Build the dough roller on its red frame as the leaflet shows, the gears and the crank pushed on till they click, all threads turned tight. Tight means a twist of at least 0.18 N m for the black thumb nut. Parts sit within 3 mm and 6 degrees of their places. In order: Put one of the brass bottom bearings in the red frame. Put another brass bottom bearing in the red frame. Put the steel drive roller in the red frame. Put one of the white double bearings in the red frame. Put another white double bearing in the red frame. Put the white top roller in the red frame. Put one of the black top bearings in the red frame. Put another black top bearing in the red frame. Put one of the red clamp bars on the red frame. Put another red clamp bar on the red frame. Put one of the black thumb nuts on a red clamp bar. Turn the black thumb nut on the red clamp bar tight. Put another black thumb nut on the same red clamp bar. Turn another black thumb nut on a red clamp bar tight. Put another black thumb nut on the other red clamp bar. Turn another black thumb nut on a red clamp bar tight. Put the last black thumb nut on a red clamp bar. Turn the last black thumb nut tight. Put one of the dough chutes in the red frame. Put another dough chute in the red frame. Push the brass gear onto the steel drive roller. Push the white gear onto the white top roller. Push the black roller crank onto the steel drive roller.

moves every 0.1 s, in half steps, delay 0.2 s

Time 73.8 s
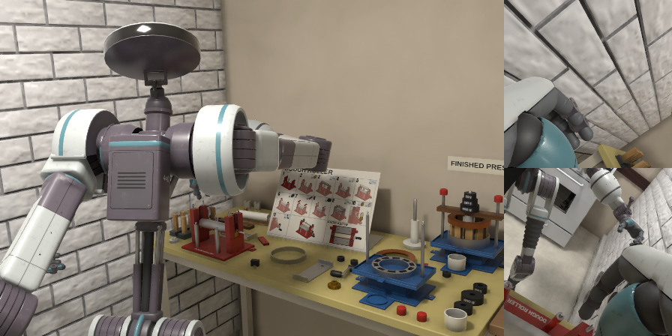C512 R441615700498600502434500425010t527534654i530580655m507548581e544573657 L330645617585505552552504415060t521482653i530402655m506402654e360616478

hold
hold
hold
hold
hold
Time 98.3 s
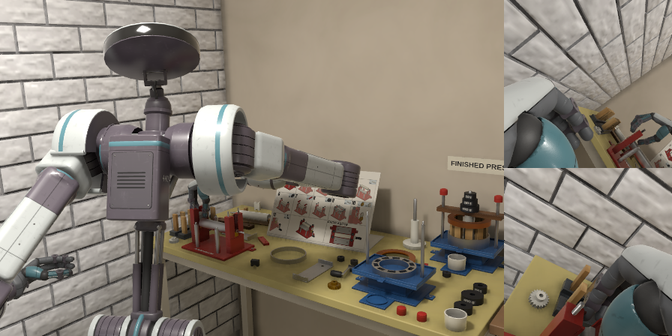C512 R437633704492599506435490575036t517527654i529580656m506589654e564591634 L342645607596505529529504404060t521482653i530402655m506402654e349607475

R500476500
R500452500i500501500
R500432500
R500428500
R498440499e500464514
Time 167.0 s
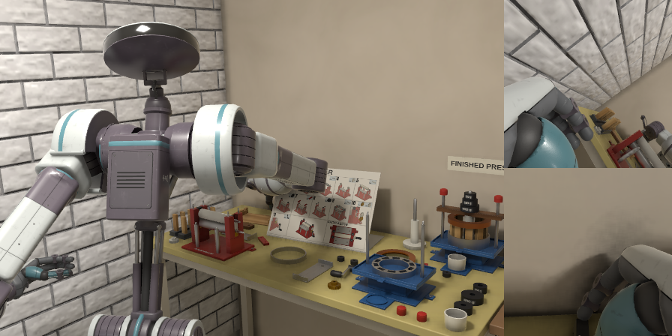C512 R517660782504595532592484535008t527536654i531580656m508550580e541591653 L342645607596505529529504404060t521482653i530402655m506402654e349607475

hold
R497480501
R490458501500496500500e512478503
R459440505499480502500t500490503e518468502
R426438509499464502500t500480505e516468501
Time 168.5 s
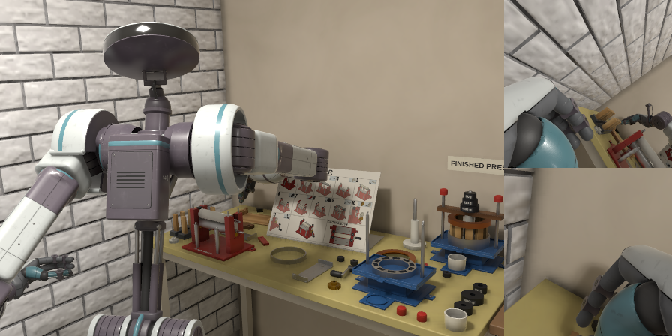C512 R479645787483595527550485585003t528536654i531569653m508550580e542583655 L342645607596505529529504404060t521482653i530402655m506402655e349607475

Rt498486502i499521505m500501503
Rt496467502i497543504m501502506
Rt495460499i495551499m501502508
Rt496464496i494538495m501501507
Ri494518495m500502506
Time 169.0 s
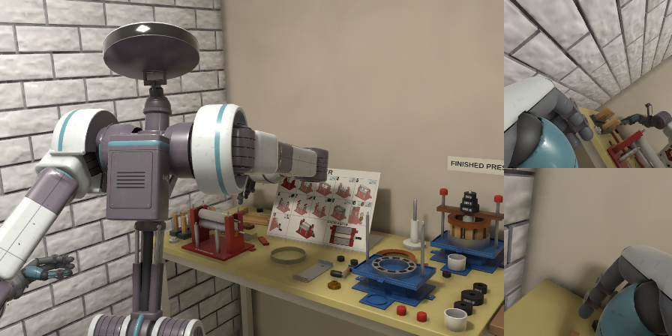C512 R479645787483595527550485585042t525514657i529602658m508551585e542583655 L342645607596505529529504404060t521482653i530402655m506402655e349607475

Rm500503505
hold
hold
hold
R507498500502506504500t500507502i500491502
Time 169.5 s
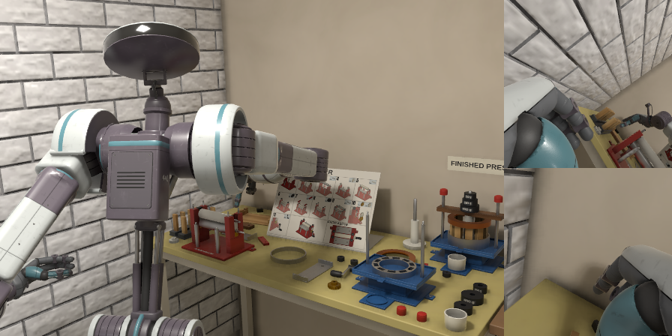C512 R479645787483595527550485585085t522486652i522629653m509554593e542583655 L342645607596505529529504404060t521482653i530402655m506402654e349607475

R516496501504512509500t500511502i500487502
R524496499505520515500t500513501i500486501
R526496500508524517500t499511500i499489500
R526498500510526518500t499509499i499490500
R526502500510528518500t500509500i500490500
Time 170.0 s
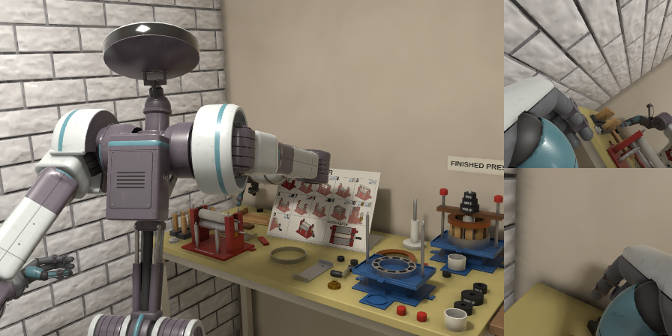C512 R483644787479593532560487579065t522499654i522614655m509555593e544586653 L342645607596505529529504404060t521482653i530402655m506402654e349607475

R524502499512528519500t500510500i500489500e508520486
R523502498513528517500t500511500i500489500
R522504499513528517500t500510500i500489500
R519504500514526516500t500510500i501489500
R518508497515526514500t500510500i501495500
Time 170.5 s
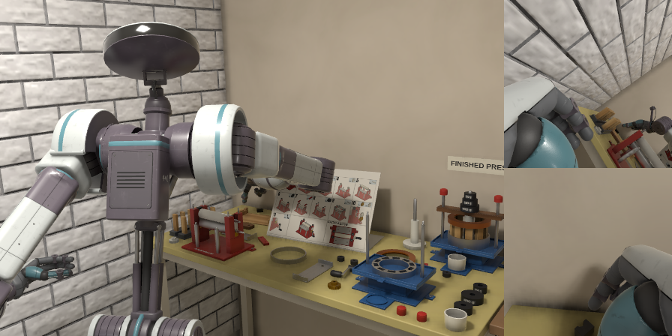C512 R489644787474584547580492559042t521514653i521597655m509555593e546592649 L342645607596505529529504404060t521482653i530402655m506402655e349607475

R515510498517528515500t500510500i501495500
R515514498517528515500t500502499i500495499m500500499e488528493
R515514498516528512500t501515497i502479496m500500497
R513516498517528511500t500501500i500499500m499500500
R506528499519526512500t500501500i500501500m500500501
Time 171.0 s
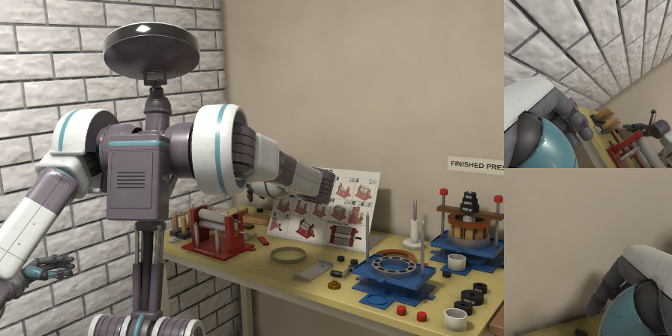C512 R494646787477572565593498536024t521526653i522586654m509555593e544600646 L342645607596505529529504404060t521482653i530402655m506402654e349607475

R502532501520526510500t500497501i499510502
R499532502518526509500t500499501i499504501
R499530506511518505500e464522508
R497526512506510501500e472510511
R500514512e483504508
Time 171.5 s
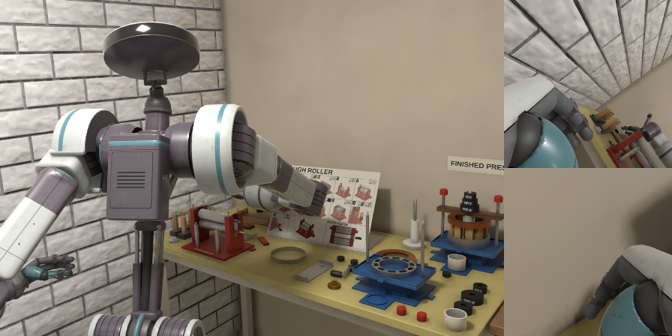C512 R496653788487559580599504513021t521529653i522586655m509555593e535610646 L342645607596505529529504404060t521482653i530402655m506402654e349607475

Re493502503
hold
hold
R498506511500502500500
R497512524
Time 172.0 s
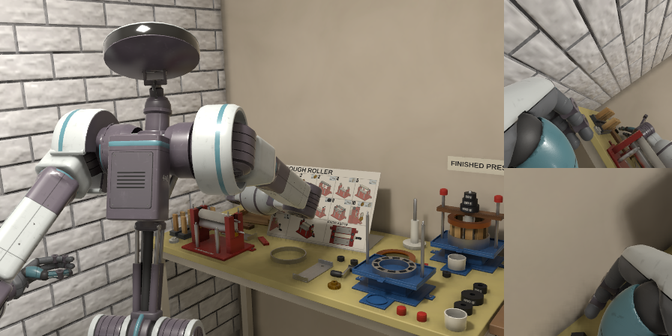C512 R496655790490557581599504510021t521529654i522586655m509555593e533610647 L342645607596505529529504404060t521482653i530402655m506402654e349607475

R494522529500502500500
R496528526
R498526515500502500500
R500518504
hold
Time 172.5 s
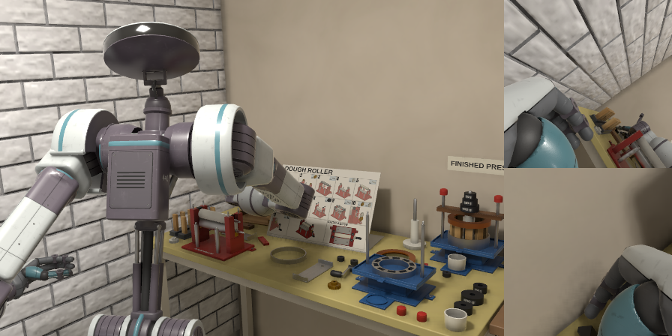C512 R495660796491558581600504509021t521529654i522586655m509555593e525611651 L342645607596505529529504404060t521482653i530402655m506402655e349607475

R500502500
hold
hold
Rt500504500i500498500
Rt500507500i501494500
hold
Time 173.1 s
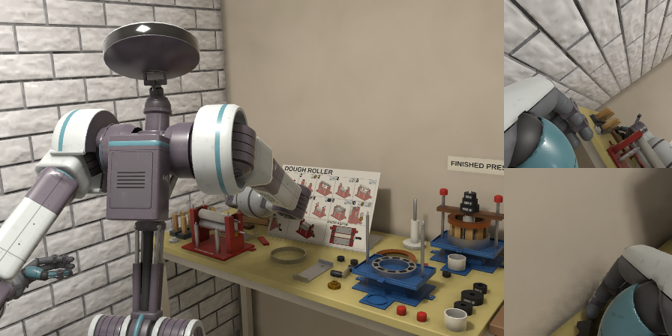C512 R495662796491558581600504508021t521529654i522586655m509555593e524612651 L342645607596505529529504404060t521482653i530402655m506402654e349607475

Rt500506500i501494500
Rt500505500i501495500
Rt500505499i500495499m500500499
Rt500509497i501490497m500500496
Rt501514495i502486495
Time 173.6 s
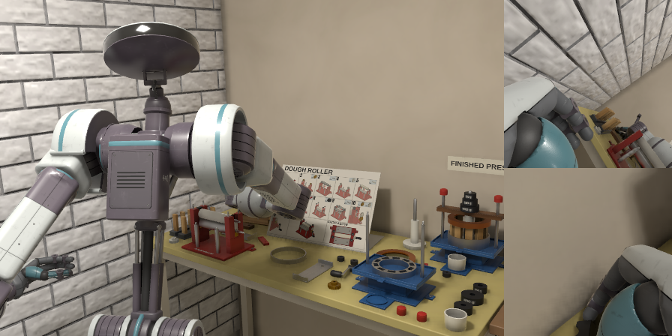C512 R495662796491557581600504508011t522536654i523581655m509555593e524612651 L342645607596505529529504404060t521482653i530402655m506402655e349607475

Ri502487496m500500496
Rt501516496i502486496m500500496
Rm500500496
Rm500500496
hold
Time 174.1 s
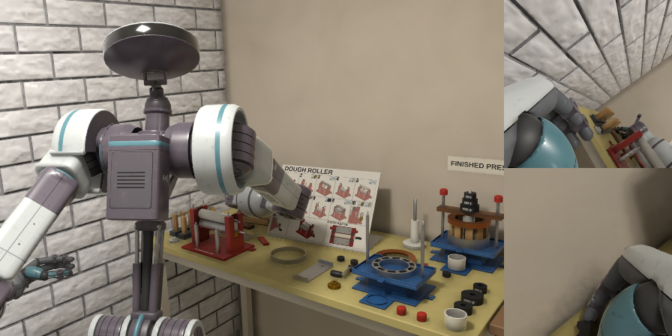C512 R495662796491558581600504508010t521537653i523579654m509555586e524612651 L342645607596505529529504404060t521482653i530402655m506402655e349607475

R500498500t502515496m500500496
R500480500e511488502
R500460500498498499500m500500496e520478505
R493438503483484497500e534460507
R486432503468470492500e542444512
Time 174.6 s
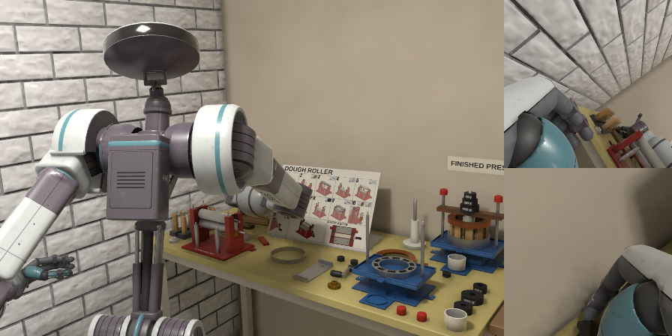C512 R495658796491558581600503509010t521537653i523580655m509555581e526609651 L342645607596505529529504404060t521482653i530402655m506402654e349607475

R477436507459460486500e534432521
R470460507454454483500e516432527
R466468509454452479500
R461474509456452473500
R458486507458452469500
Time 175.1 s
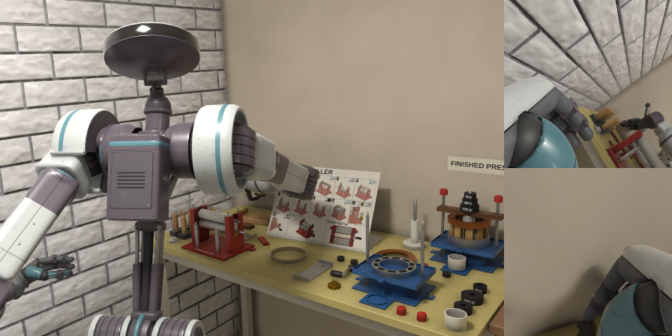C512 R488645797478584549590499543010t521537653i523580655m509555579e532593657 L342645607596505529529504404060t521482653i530402655m506402655e349607475

R460488508462454467500
R458490507466454465500
R455494508469452462500e437454536
R455500505474452458500e435462533
R453502504478454456500e431470528
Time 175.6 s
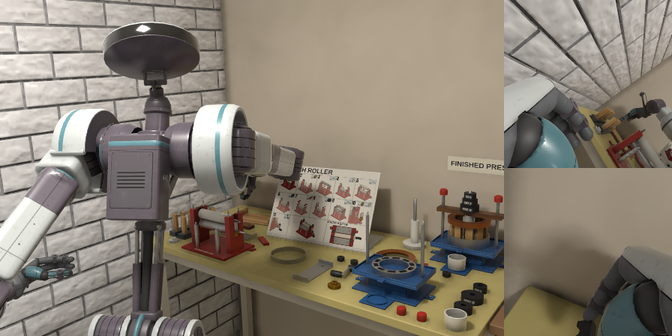C512 R477643797495599510561495579010t521537653i523580655m509555579e518580668 L342645607596505529529504404060t521482653i530402655m506402654e349607475

R452508501482454453500e434480523
R452510501486454451500e440486517
R452520498490454451500e448496512
R453532497495456452500e455506508
R462550497499462460500e462518500
